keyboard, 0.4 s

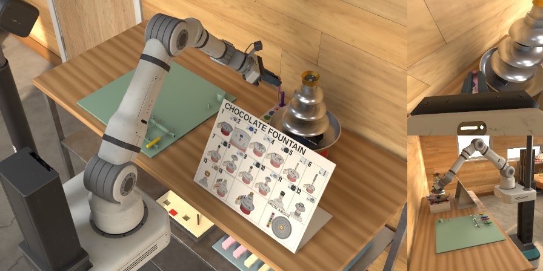R 212 1178 1516, 82 57 3, 4 0 -100, 11. Base. Camera 1384, -2 68 73, 100 3 0

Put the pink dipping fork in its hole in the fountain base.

> f7 x11
